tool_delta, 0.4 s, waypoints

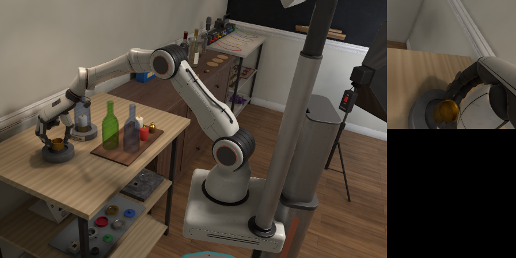R -481 790 1194, 0 100 1, -92 1 -39, 40, tips 21 32 177, 34 93 178, 9 93 178, -14 61 80, -31 59 72. Base. Camera 864, 5 49 87, 99 -11 0

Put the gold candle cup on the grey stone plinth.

R501501516500500500485t500515497i499493498m500494498r500500500l501500500
